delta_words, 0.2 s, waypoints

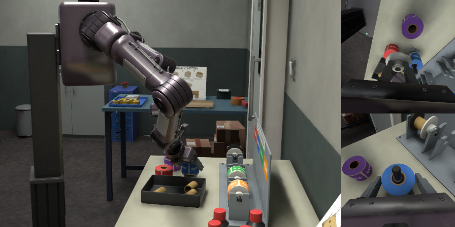R 78 556 1699, 44 66 61, 82 0 -58, 82. L -14 450 1763, 8 94 -33, 97 0 24, 27. Base. Camera 614, 0 20 98, 100 0 0

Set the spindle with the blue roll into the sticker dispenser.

R near 1 tipaway 4 cw 1 tipright 3 L right 27 up 2 near 18 tipaway 0 close 27 B500500500
